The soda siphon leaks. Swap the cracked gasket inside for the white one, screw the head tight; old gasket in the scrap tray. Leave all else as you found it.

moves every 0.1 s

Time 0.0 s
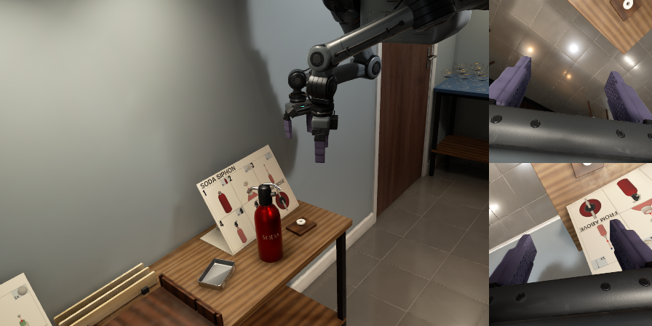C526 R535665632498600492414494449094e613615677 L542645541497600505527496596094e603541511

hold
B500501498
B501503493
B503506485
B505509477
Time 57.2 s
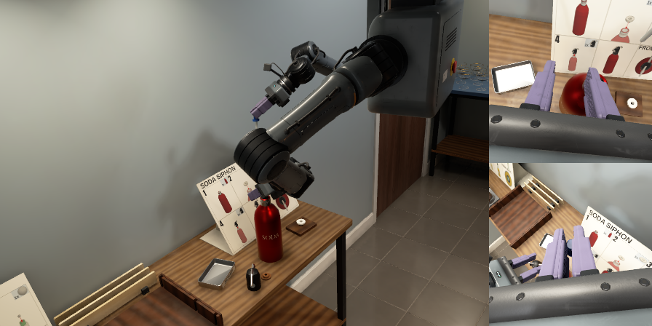C526 R492624587420558487485500599011e589617650 L487681550445561557572501569038e495599450

L497513466502485504500
L500524471502483504500
L503533480501482504500
L505538487501482505500e526557523
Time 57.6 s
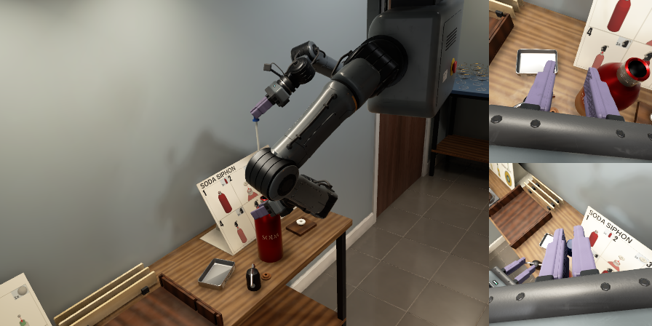C526 R492624587420558488485500599011e589617650 L488692539429556543553502585038e500613454

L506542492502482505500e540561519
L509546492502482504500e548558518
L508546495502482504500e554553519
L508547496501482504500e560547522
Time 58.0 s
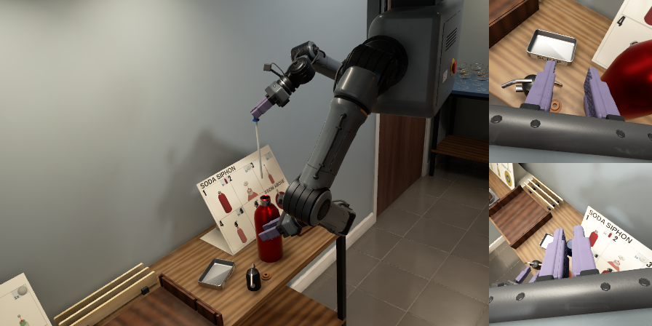C526 R492624587420558487485500599011e589617650 L491712536417551523528502596038e520637462

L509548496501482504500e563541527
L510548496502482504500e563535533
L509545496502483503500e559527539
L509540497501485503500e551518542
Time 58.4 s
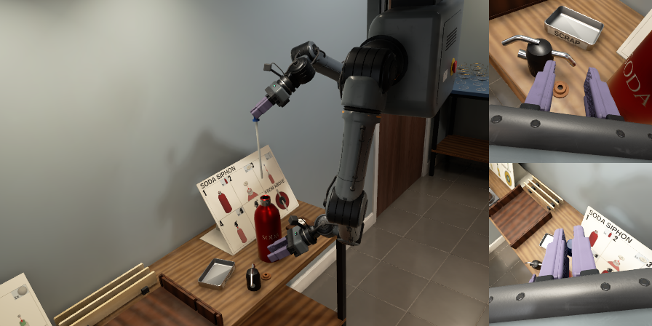C526 R492624587420558488485500599011e589617650 L495732534411545501502501600038e546653476

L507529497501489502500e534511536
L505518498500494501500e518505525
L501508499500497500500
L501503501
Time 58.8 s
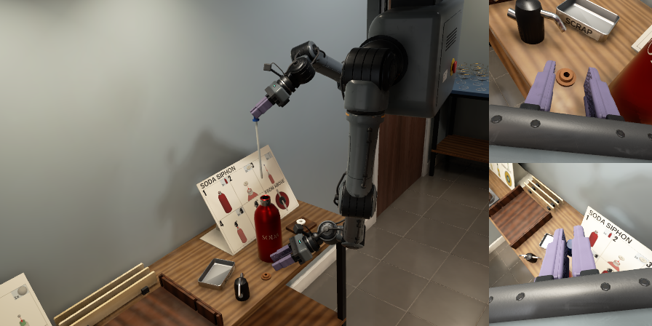C526 R492623587419558488485500599011e589617650 L496739533410543494494500600038e556656488

hold
hold
hold
L494504499500501499500
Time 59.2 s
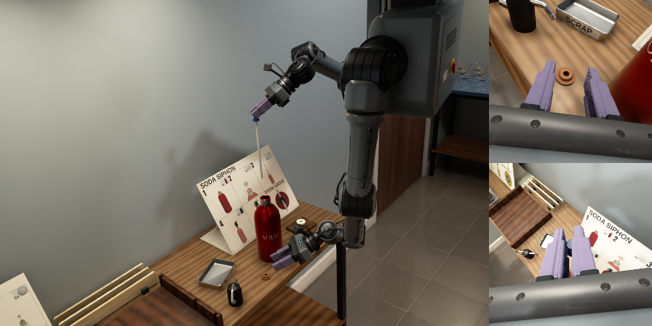C526 R492624587419558488485500599011e589617650 L496740533410544494494500600038e556656488

L488508498500503498500
L481513497500504497500
L479517498500505496500
L485515499
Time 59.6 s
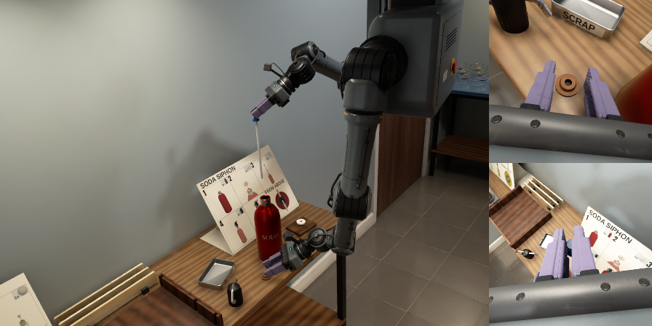C526 R492624587419558488485500599011e589617650 L488746532412548500500501600038e552655486

L493511500
L499507501
L499502500500500499500
hold
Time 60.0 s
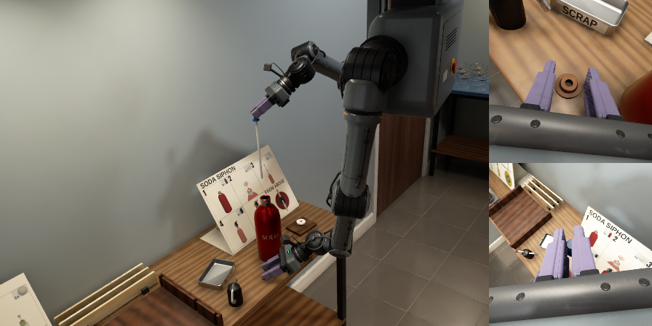C526 R492624587419558488485500599011e589617650 L487748532413549500500500600038e551655488

hold
L501500500500500500479
hold
hold
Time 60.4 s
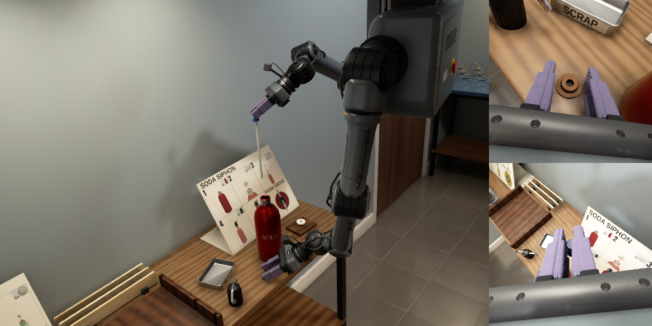C526 R492624587419558488485500599011e589617650 L487748532413549500500501600031e551655488

hold
hold
hold
L500499500
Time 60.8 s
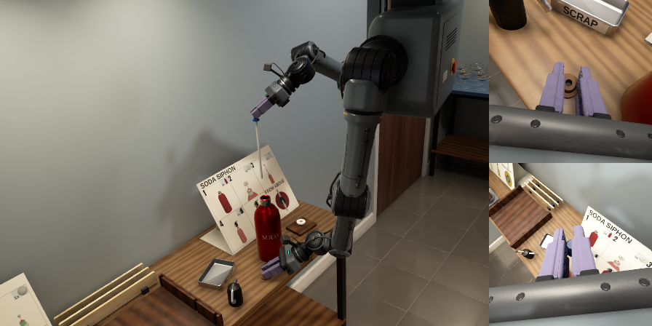C526 R492624587419558488485500599011e589617650 L487748532413549500500500600019e551655488

L500494501
L498487500500501500500
L493478500500502499500
L484471499500503498500
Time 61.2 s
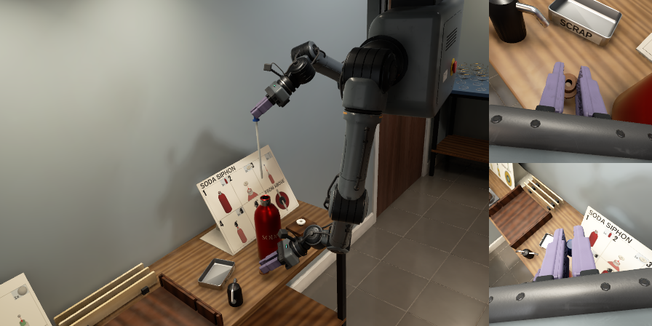C526 R492624587419558487485500599011e589617650 L485741532413550502502500600019e548654481

L469475501500506496500
L456484504499509495500
L450490509499511494500
L451492514499511493500
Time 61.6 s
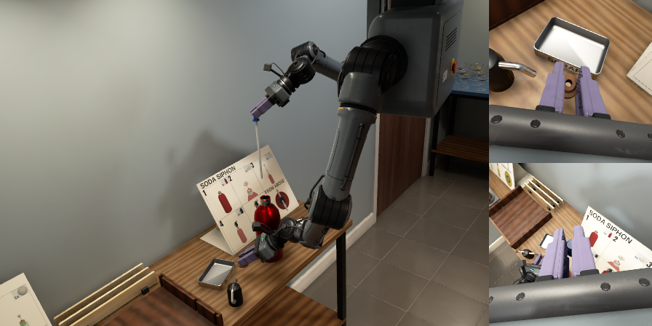C526 R492624586419558488485500599011e589617650 L466734535419557512516501599019e534647468

L455493515499510494500
L460495514500509494500
L472497510500506495500
L483498506500504497500
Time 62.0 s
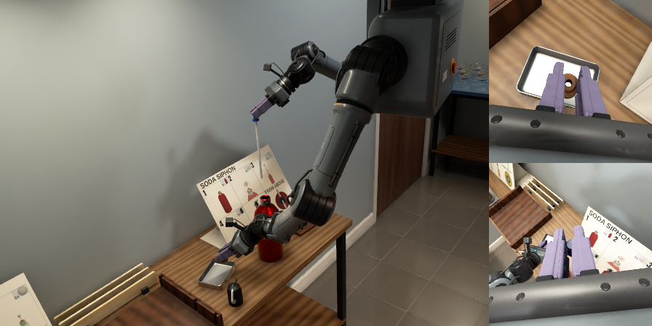C526 R492623586419558488485500599011e589617650 L451732540425563521527500596019e524642467

L494500503
L498499500
hold
hold
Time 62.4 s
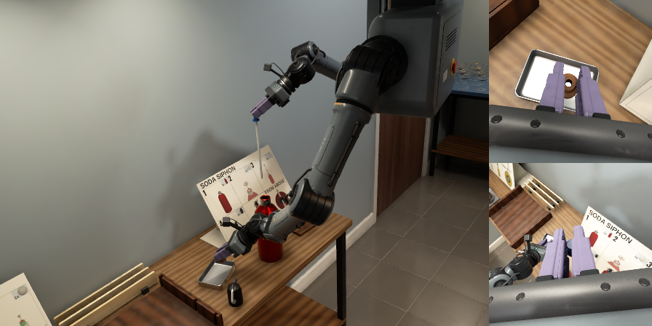C526 R492624586419558488485500599011e589617650 L450731540425563522528500596019e523641467

L498504501
L496509502
L493516504
L491523504
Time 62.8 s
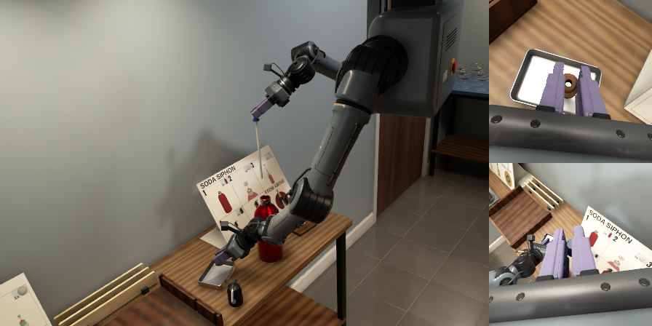C526 R492624586419558488485500599011e589617650 L447737541425563522528500596019e523643471

L493525503
L496523501
L499517500
L500510500
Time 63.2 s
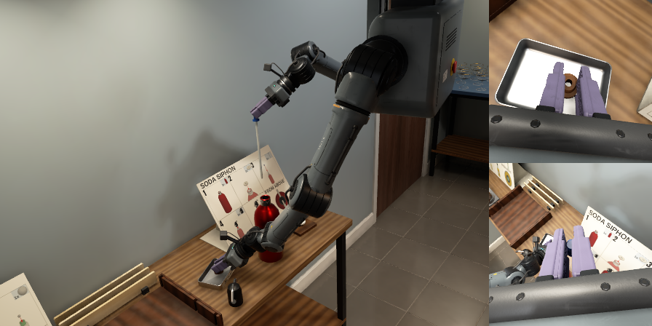C526 R492624587419558488485500599011e589617650 L445746542425563522528500596019e524646482

hold
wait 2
L500500500500500500533
hold
hold
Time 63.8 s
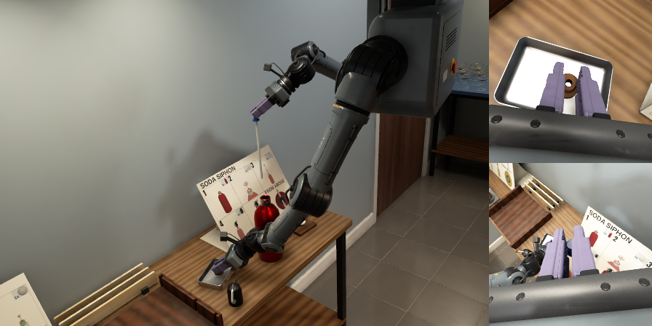C526 R492624587419558488485500599011e589617650 L445746542425563522528500596019e525646483

hold
hold
hold
hold
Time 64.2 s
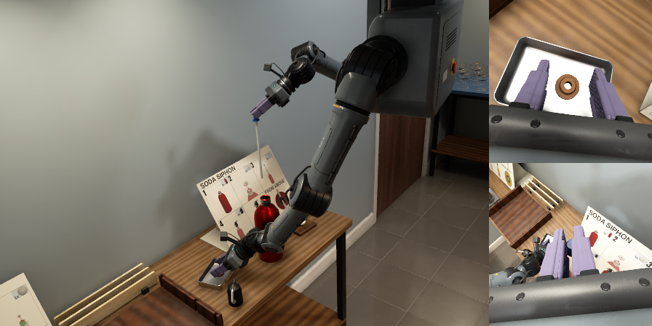C526 R492624587419558488485500599011e589617650 L445746542425563522528500596052e525646483

hold
L500497500
L500491500
L504482499500501500500
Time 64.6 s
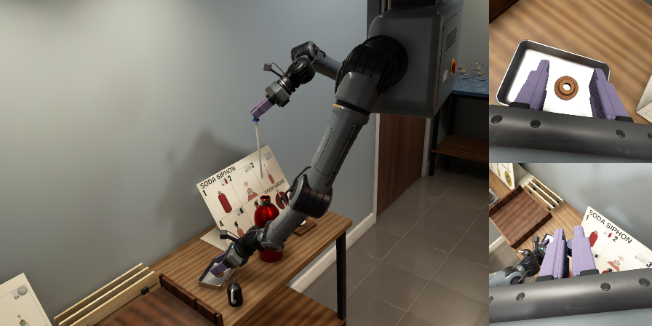C526 R492624587419558488485500599011e589617650 L446743542425563522528500596052e524646481

L510473498500502500500
L522475495500505500500
L538487493500508500500
L549497492500510500500
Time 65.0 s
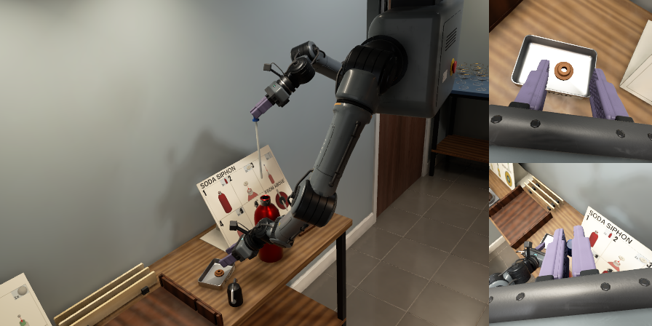C526 R492624586419558487485500599011e589617650 L458735540428563528536500593052e524641465

L552500492500510501500
L551500491500510501500
L552500491501510500500
L552500491501511500500
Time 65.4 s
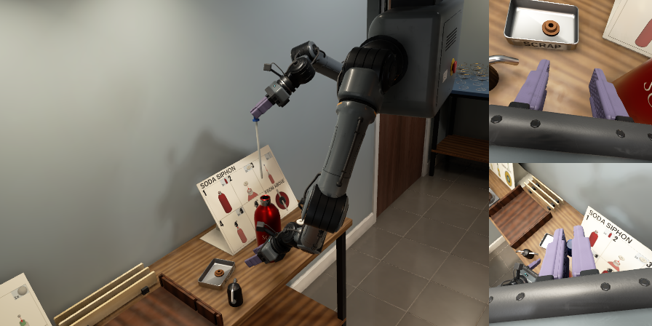C526 R492624587419558487485500599011e589617650 L482735536433563539550500586052e529639454

L551500492500511500500
L551500494500511501500
L552500497501511501500
L552500505501512500500
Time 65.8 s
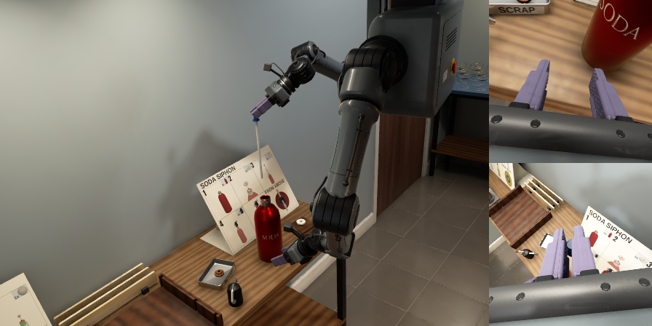C526 R492624586420558487485500599011e589617650 L505734534440562551565500576052e534637448

L548499516500514500500
L541499530500514500500
L532500541500513500500
L522499548500513500500
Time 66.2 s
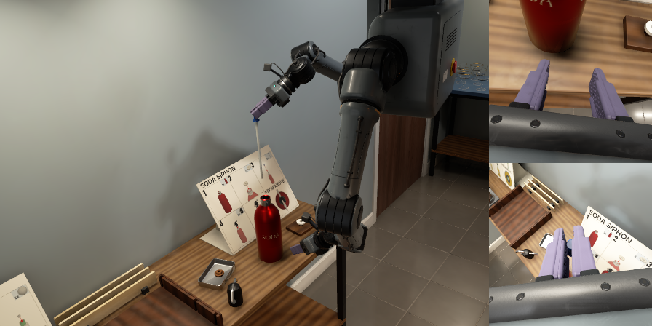C526 R492624586420558488485500599011e589617650 L521734549452562562579500561052e536640451

L513499551501512500500
L509499551501511500500
L509499552500510500500
L508499551500510500500
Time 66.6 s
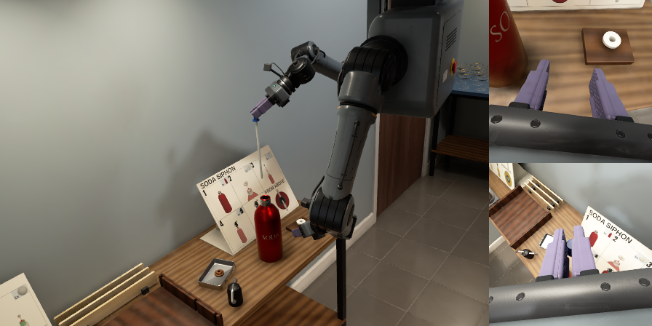C526 R492624587419558488485500599011e589617650 L526734572462562569588500547052e534646463

L508499551500510500500
L507499549500510500500
L507499546500509500500
L506499536500507499500
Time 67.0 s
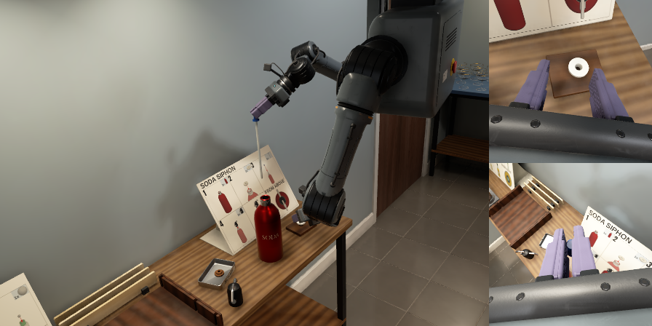C526 R492624587419558488485500599011e589617650 L528733593473561574594500534052e532649478

L504500523500505499500
L501500511499503500500
L501500504
hold
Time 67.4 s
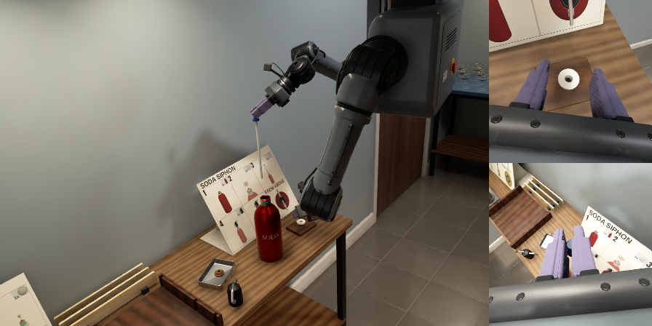C526 R492624587419558488485500599011e589617650 L529733598476562575595500531052e531649483

hold
hold
L499505503
L498510507
L498516511
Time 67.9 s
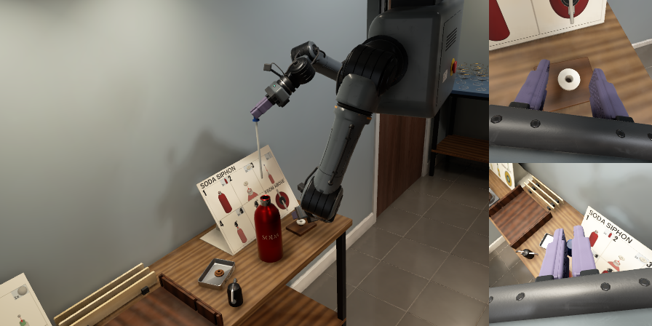C526 R492624586419558488485500599011e589617650 L529736599476562575595500531052e532650486

L498521513
L499517510
L499510505
L499505501500500500500
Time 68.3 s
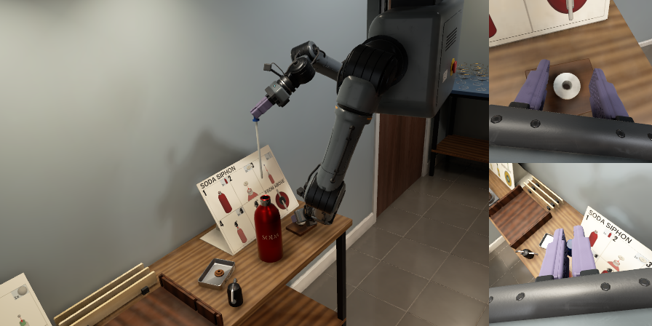C526 R492624587419558488485500599011e589617650 L528743604476562575595500531052e536651494

L499502500
hold
hold
L500500500500500500477
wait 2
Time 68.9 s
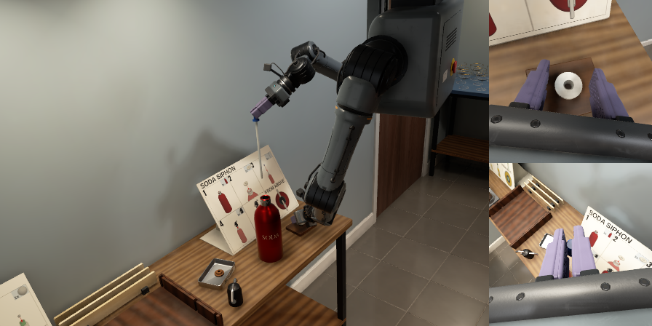C526 R492624587419558488485500599011e589617650 L528743604476562575595500531052e536651494

hold
hold
hold
L500499500
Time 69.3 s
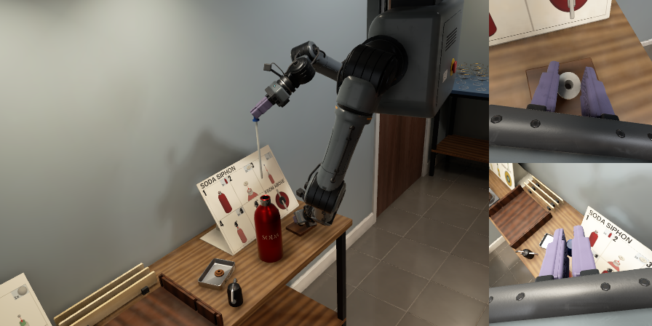C526 R492624587419558488485500599011e589617650 L528743604476562575595500531030e536651494

L500494500
L500488499
L500479493500499500500
L500471486500498500500
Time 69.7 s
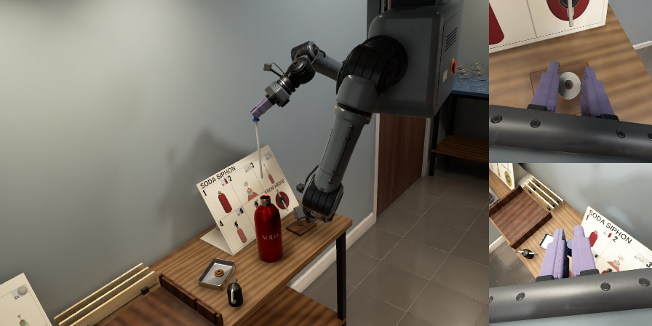C526 R492624587419558488485500599011e589617650 L528736602475562575595500532030e533651490

L499469474500497500500
L498470466501496500500
L495470464501495500500
L490468466500495500500
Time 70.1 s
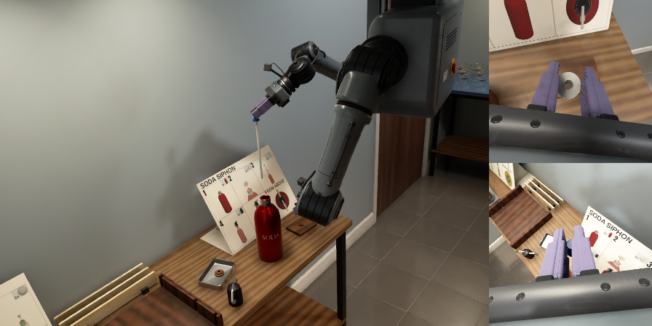C526 R492624586419558487485500599011e589617650 L527722587470562573592500538030e529646473

L486467467500495500500
L484467468500495500500
L484467468500495500500
L483466469500494500500
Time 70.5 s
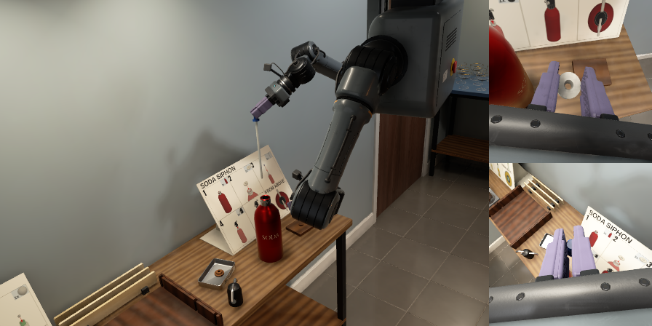C526 R492624587419558487485500599011e589617650 L520707573465562570589500545030e523637457

L481466470501494500500
L480467471501495501500
L479467471500495501500
L476467474500495500500
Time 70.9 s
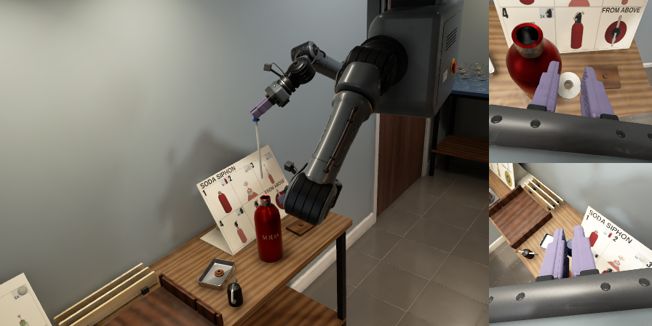C526 R492624586419558487485500599011e589617650 L511692559459562567585500552030e519625444

L474471480500495500500
L475475485500496500500
L482482491500497500500
L489489494
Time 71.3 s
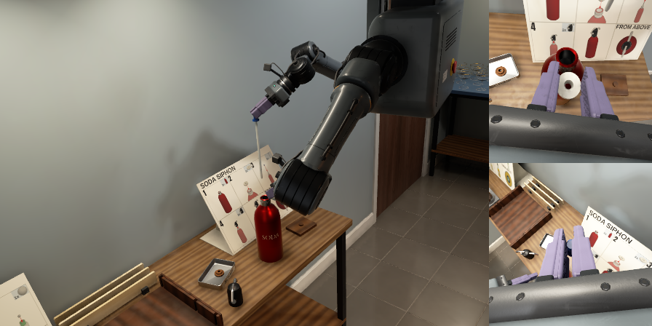C526 R492624586419558488485500599011e589617650 L502682553455562565582500557030e514614437

L495496498
hold
L500500500
hold
L500500500
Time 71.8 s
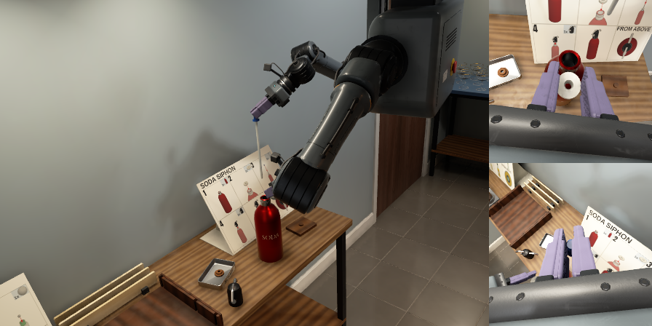C526 R492624587419558488485500599011e589617650 L501681553455562565582500557030e514612437

L498501504499500499500
L494502509498500498500
L489502516495500497500
L486502521493500496500
